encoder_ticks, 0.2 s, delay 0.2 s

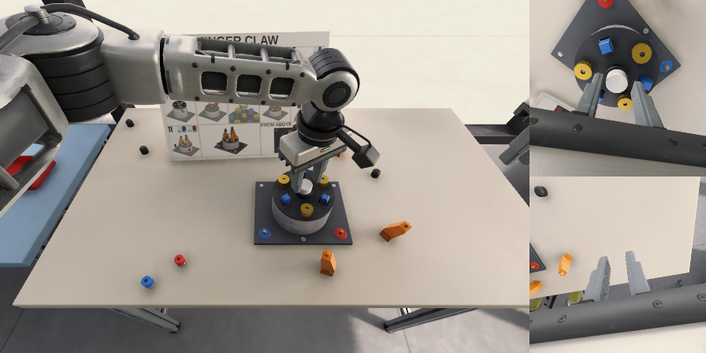R joints 94 80 -91 99 -89 93 18, 399 -437 192, -1 0 -100, 1 -100 0, 22. L joints 89 -1 -99 82 91 -81 -67, 402 -83 121, -1 0 -100, -50 87 0, 39. Torso joints 479. Base. Head 0 52. Camera 116 0 495, 62 0 -78, 0 -100 0
3118,2957,1011,3172,1040,3106,2257,22,3061,2036,922,2977,3080,1126,1283,39,479,0,0,2048,2047,2636

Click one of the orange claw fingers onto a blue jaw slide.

3118,2957,1011,3172,1040,3106,2257,22,3091,2011,926,3090,3092,1125,1601,39,479,0,0,2048,2048,2636
